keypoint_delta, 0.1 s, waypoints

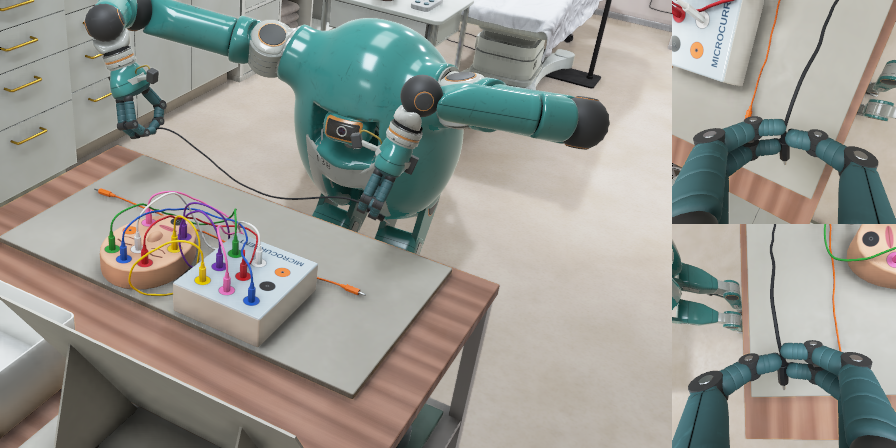R -305 791 1554, 39 91 -15, -48 6 -88, 1, tips 0 -11 129, 12 5 130, -12 9 131. L 128 791 1311, -30 94 -14, 22 21 95, 1, tips 0 10 129, 12 -6 129, -12 -10 130. Base. Camera 912, 5 53 85, 100 -9 0

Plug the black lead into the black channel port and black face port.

R492487491514491487518491495t500510494i500494496m500490494 L501486496485494495489496503t500494496i500503498m500507497 B500500500
